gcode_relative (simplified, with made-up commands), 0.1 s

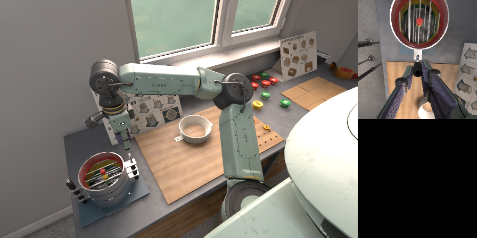R 614 177 256, 0 0 -100, 100 5 0, 16. Base. Camera 180 211 736, 64 -35 -69, -48 -88 0

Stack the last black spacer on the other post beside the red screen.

G91 G1 X0.0 Y0.0 Z-7.8 A-0.1 B-0.3 C0.0 S10.3
